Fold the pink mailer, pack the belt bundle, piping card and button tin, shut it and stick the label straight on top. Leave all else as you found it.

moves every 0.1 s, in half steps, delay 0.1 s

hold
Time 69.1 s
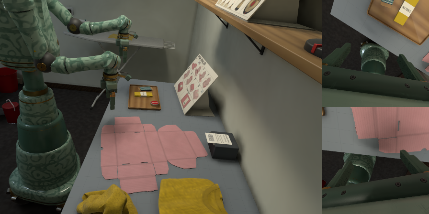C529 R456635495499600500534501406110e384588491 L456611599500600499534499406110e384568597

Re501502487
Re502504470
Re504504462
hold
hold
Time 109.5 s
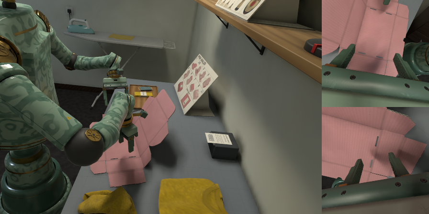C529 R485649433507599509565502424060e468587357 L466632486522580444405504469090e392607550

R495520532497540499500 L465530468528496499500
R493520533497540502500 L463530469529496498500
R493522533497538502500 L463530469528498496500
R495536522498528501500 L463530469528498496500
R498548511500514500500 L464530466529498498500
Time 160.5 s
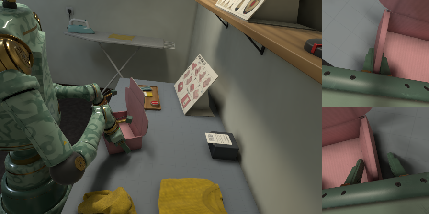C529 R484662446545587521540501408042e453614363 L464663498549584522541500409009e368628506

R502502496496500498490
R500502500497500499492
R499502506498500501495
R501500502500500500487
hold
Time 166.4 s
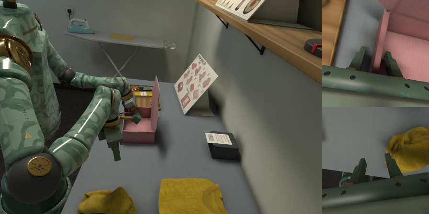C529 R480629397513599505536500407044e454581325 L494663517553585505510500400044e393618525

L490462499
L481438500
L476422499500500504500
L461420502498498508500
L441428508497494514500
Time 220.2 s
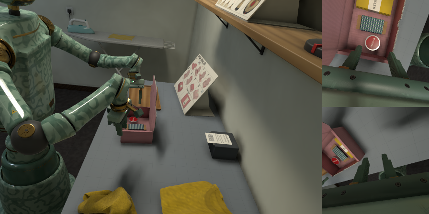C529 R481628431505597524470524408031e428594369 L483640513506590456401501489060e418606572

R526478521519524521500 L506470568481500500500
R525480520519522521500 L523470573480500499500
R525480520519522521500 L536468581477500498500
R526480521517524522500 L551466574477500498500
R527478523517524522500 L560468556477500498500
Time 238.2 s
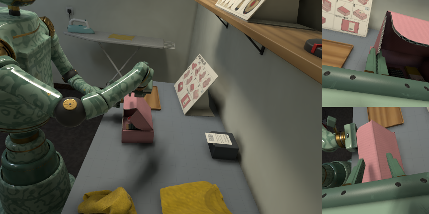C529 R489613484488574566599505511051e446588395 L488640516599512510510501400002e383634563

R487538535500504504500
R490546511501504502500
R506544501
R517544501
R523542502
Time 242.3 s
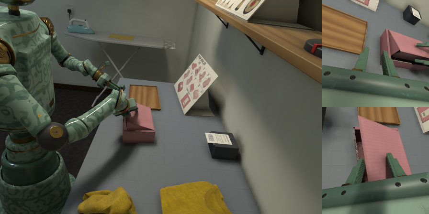C529 R483643490519568570592463511052e431611391 L464635534587549493503480402030e367619590

R488508496493498540500
R491510497493500540500
R492514498493500540500
R494518499493500540500
R494516499493500538500
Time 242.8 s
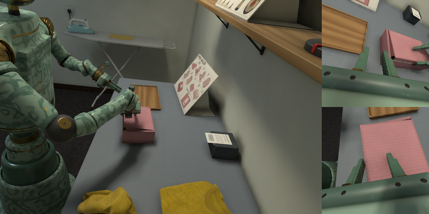C529 R480645489494574567599497513051e436606396 L464635534587549493503480402030e367619590

R497508499495500525500
hold
hold
hold
R500500500500500500500
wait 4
R499502498499500506500
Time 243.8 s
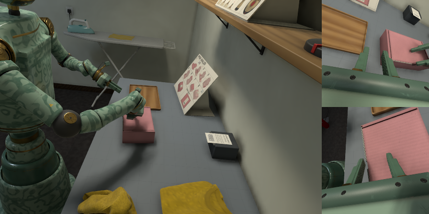C529 R480647489483573566598512513051e439604401 L464635534587549493503480402030e367619590

R499504498498500508500
R497504499497500507500
R497502499
hold
hold
R500478500502500492479
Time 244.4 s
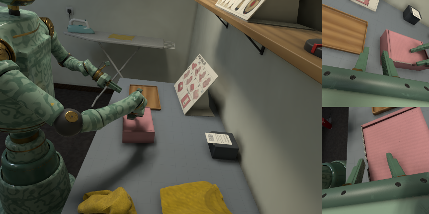C529 R480647489480573565598516513051e440604402 L464635534587549493503480402030e367619590

R502454499502502482500
R508440490501504476500
R516446480497506473500
R526466466493510474500
R534486454488512474500
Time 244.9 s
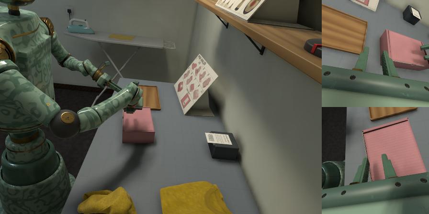C529 R482637487494576565599500510030e440600395 L464635534587549492503480402030e367619590

R537498447486514475500
R539500446486516475500
R538500444486518475500
R538498444486516475500
R536498446486516475500
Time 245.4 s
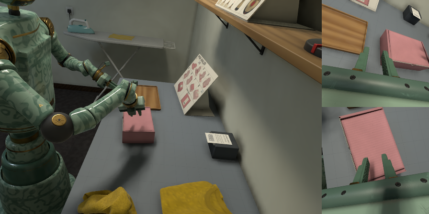C529 R492635474520581555597477498030e438598386 L464635534587549492503480402030e367619590

R537498447486516475500
R536498446485516477500
R536496446485516477500
R536496446486516475500
R538496444486516475500
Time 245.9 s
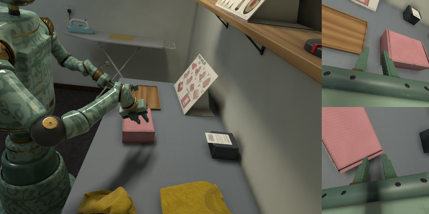C529 R501635459544581539589456489030e435596379 L464635534587549492503480402030e367619590

R537496443486516475500
R535496444486516475500
R536494446486518475500
R536494446486518475500
R535494444485516477500
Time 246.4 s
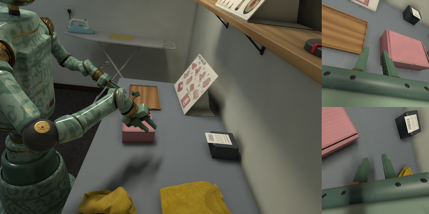C529 R511634444566572522575436484030e431597375 L464635534587549493503480402030e367619590

R535494444485516477500
R535492444486516475500
R532492443485516474500
R532492443485516474500
R533492445486518475500
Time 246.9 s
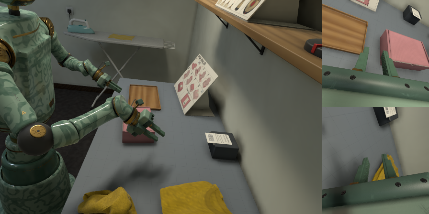C529 R520632429582558502557419484030e428600373 L464635534587549493503480402030e367619590

R533492445486516475500
R532492446486516475500
R531492444486516475500e499506506
R532490446486516475500e503506508
R530490447486516475500e502508511
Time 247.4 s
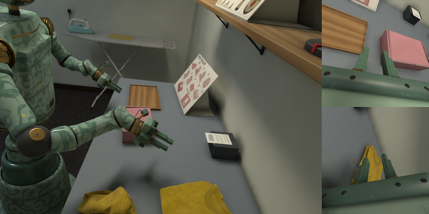C529 R529631415591538483536408488030e427602374 L464635534587549493503480402030e367619590

R524494456490514480500
R513494475492508488500
R502498492
hold
hold
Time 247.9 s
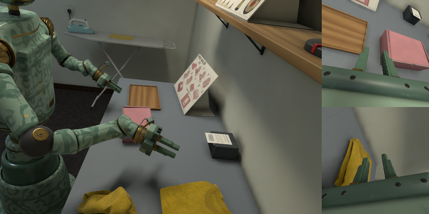C529 R534629406593523472522403493030e427604376 L464635534587549493503480402030e367619590

R500498500 B500500501
B504499510
B510497526
B516495544
B521493557
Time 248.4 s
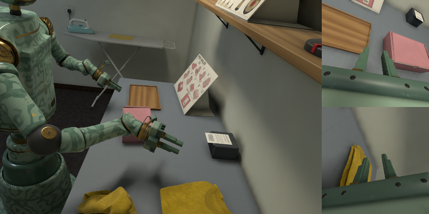C529 R540629414595523477522403494030e433604378 L464635539587549497508480402030e365619590

B523493563
B523493564
B521494556
B516495543
B509497526
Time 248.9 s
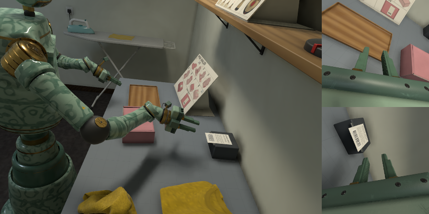C529 R561629454597523497523403499030e463604395 L460635559586549515528480406030e352619589

hold
hold
hold
hold
R509520499
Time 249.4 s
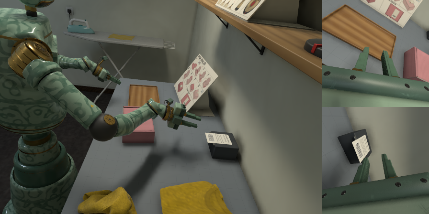C529 R563629459597523500523403500030e469604400 L459635562585549518531480407030e349619588

R519542497
R532564498
R539572498
R544564498
R542548499
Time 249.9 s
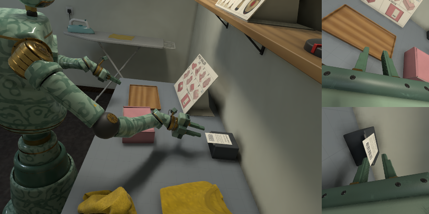C529 R570643458597523500523403500030e469606407 L459635562585549518531480407030e349619588

R540526500
R536510500
R522500500
hold
hold
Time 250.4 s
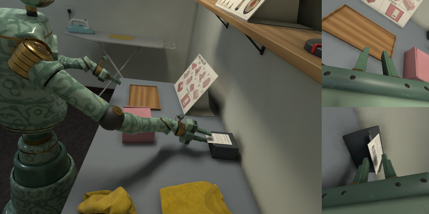C529 R578648458597523500523403500030e471606419 L459635562585549518531480407030e349619588

hold
hold
R501500502
R501500502
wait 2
R500500500502502499470
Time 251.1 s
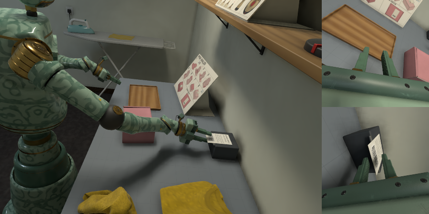C529 R579648459597523500523403500030e472606419 L459635562585549518531480407030e349619588

hold
R498498501500500500500
hold
hold
hold
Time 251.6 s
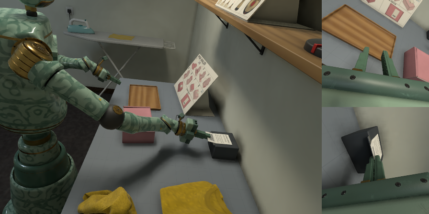C529 R579647459598522500522402499000e472606420 L459635562585549518531480407030e349619588

R493502500
R483496499
R469484501
R455468501501500497500
R458452498501500494500e494496447
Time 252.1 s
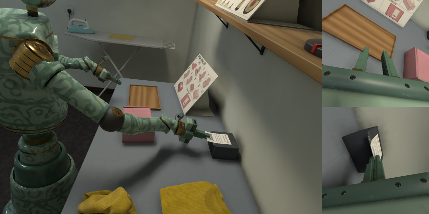C529 R576646459597523500523403500000e471607416 L459635562585549518531480407030e350619588

R463446498500500493500
R466432498
R466416498500500496500
R471416500
R481434500
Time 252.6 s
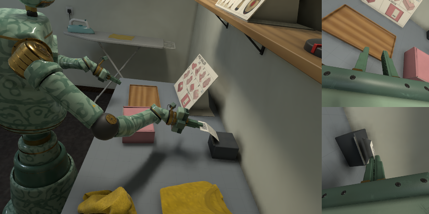C529 R566630459598518500518402499000e469605403 L459635562585549518531480407030e349619588

R491456501
R497478499
hold
hold
hold
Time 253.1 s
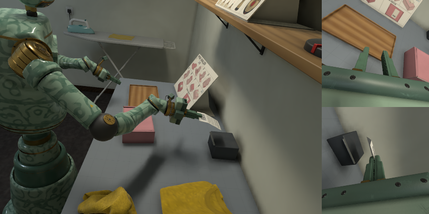C529 R564621459598518500518402500000e469603399 L459635562585549518531480407030e349619588

B498498497
B490493485
R498498497 B480486468
B470480453
B465477444
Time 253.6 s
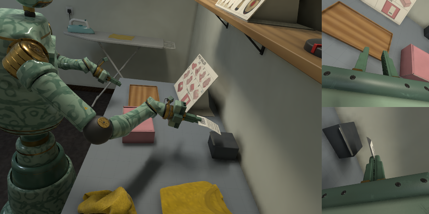C529 R560621447598518495518402499000e463603391 L460635554586549514526480406030e352619584

B463476441
B465478446
B471481455
B480486469
B491493485
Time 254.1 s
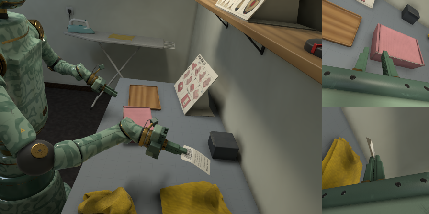C529 R538620393596518477517402495000e433603357 L460635517587549497508481402030e361619569

hold
hold
hold
hold
hold
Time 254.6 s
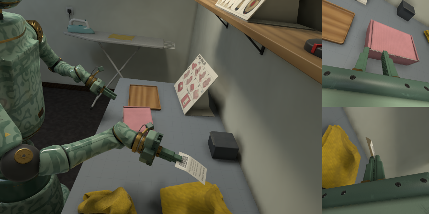C529 R535621386595518474517402495000e428603353 L460635513587549495505480402030e362619567

hold
R491500523500498500500 L515498512504508509470
R480502546500494500500 L527494520508518516500
R469506573501492502500 L539492527511522521500
R461506590499490503500 L539492527512524526500
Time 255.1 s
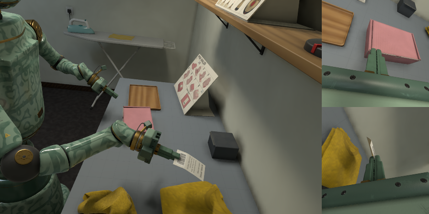C529 R533621391595518476517402495000e428604355 L463634515584554491501484401000e366615570

R454506599499490503500e503524534 L540490522512524526500
R454506599500490500500e503522538 L537490517512524526500
R453506600500488500500 L537490509512526526500
R453506597501488502500 L535490506509526525500
R451504596499490503500 L536490500509524525500
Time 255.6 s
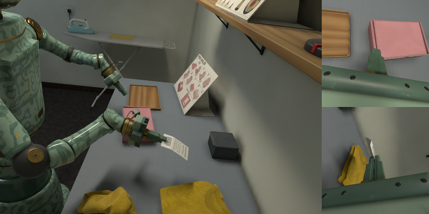C529 R522623416597519485519402497000e428610364 L474632520567572482481493402000e382604575

R451504596499490503500 L535488499511524524500
R451506596501488502500e500522552 L536488493512524526500
R451504596501488502500e502518554 L537488490512524526500
R451504596500488500500e499518558 L536488486512524526500
R451506596500488500500e494518561 L535486484511524524500
